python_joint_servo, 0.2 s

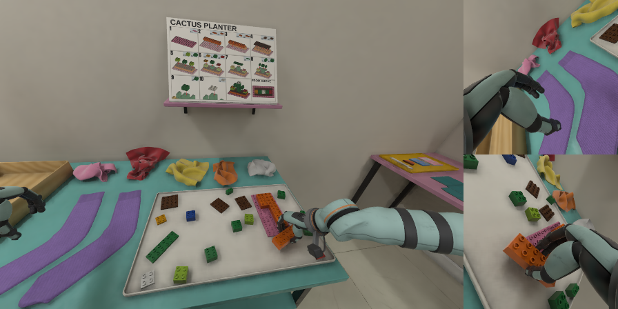R joints 46 99 -47 136 70 -54 67, 439 -290 51, -1 -1 -100, 96 29 -1, 26, tips 13 20 104, 19 57 105, 3 58 105. L joints 137 98 -122 119 -120 63 -140, 522 336 186, 0 0 -100, -100 -8 0, 53, tips 13 -6 104, 18 -72 106, 3 -72 105. Torso joints 166. Base. Head -15 18. Camera 206 -24 505, 83 -24 -51, -25 -97 6
right.servo_j([0.805, 1.728, -0.814, 2.368, 1.224, -0.939, 1.168])
right.gripper.move(0.026)
right.move_thumb(0.013, 0.020, 0.104)
right.move_index(0.019, 0.057, 0.105)
right.move_middle(0.003, 0.058, 0.105)
left.servo_j([2.392, 1.709, -2.132, 2.080, -2.091, 1.107, -2.446])
left.gripper.move(0.053)
left.move_thumb(0.013, -0.006, 0.104)
left.move_index(0.018, -0.072, 0.106)
left.move_middle(0.003, -0.072, 0.105)
torso.move(0.166)
base.move(0.000, 0.000, 0.000)
head.move(-0.257, 0.310)

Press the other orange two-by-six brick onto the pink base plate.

right.servo_j([0.884, 1.696, -0.830, 2.210, 1.582, -0.805, 0.528])
right.gripper.move(0.011)
right.move_thumb(0.016, 0.049, 0.094)
right.move_index(0.017, 0.038, 0.098)
right.move_middle(0.003, 0.048, 0.101)
left.move_thumb(0.013, -0.007, 0.105)
head.move(-0.257, 0.311)
